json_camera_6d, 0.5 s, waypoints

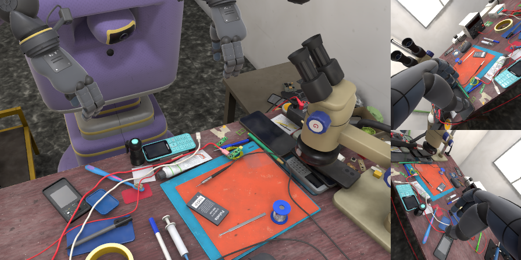R -210 -45 708, -1 72 70, 75 47 -47, 31, tips 17 18 106, 26 64 107, 7 64 107. L 60 -146 817, 1 73 68, -38 -63 68, 52, tips 17 -10 106, 26 -77 107, 7 -77 107. Camera 1413, 0 -72 -70
{"right": {"position": [-0.210, -0.045, 0.708], "rotation": [0.666, -0.518, 0.537, 0.746, 0.469, -0.472], "gripper": 0.031, "thumb": [0.017, 0.018, 0.106], "index": [0.026, 0.064, 0.107], "middle": [0.007, 0.064, 0.107]}, "left": {"position": [0.060, -0.146, 0.817], "rotation": [-0.924, 0.269, -0.273, -0.382, -0.627, 0.679], "gripper": 0.052, "thumb": [0.017, -0.010, 0.106], "index": [0.026, -0.077, 0.107], "middle": [0.007, -0.077, 0.107]}}

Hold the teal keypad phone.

{"right": {"position": [-0.199, -0.034, 0.735], "rotation": [0.346, -0.658, 0.669, 0.938, 0.244, -0.244], "gripper": 0.005, "thumb": [0.018, 0.039, 0.100], "index": [0.026, 0.047, 0.103], "middle": [0.007, 0.053, 0.105]}, "left": {"position": [-0.035, -0.080, 0.794], "rotation": [-0.921, 0.272, -0.278, -0.389, -0.602, 0.697], "gripper": 0.064, "thumb": [0.017, -0.001, 0.106], "index": [0.026, -0.081, 0.107], "middle": [0.007, -0.080, 0.107]}}
